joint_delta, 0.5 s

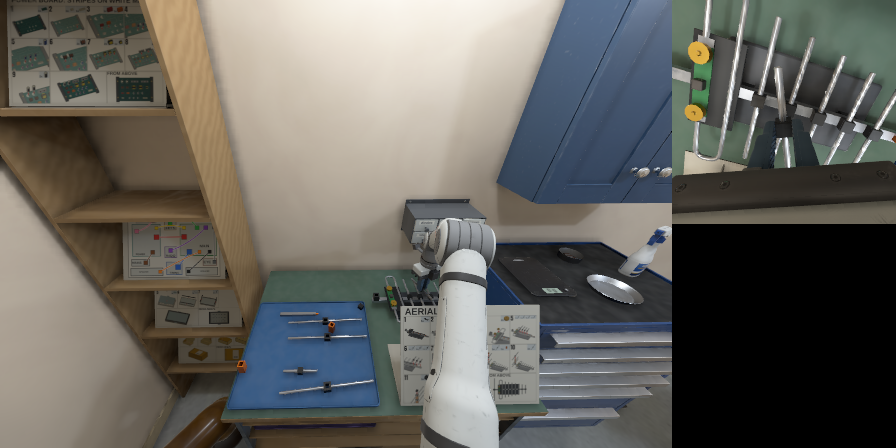R joints 20 52 76 1 52 -43, 674 -221 925, 0 1 -100, 37 -93 -1, 17. Torso joints 564. Base. Camera 14 148 1619, 86 -2 -51, -2 -100 0

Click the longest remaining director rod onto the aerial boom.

R611596295497608570483 B500500500
